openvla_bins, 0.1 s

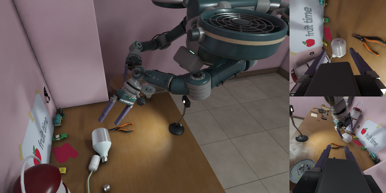R -68 -67 912, -8 86 -51, -98 -17 -13, 46. L -143 99 775, -57 80 17, 57 24 78, 80. Camera 678, 0 -77 -64

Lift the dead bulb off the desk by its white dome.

128 128 128 128 128 128 147 127 130 129 128 128 128 255
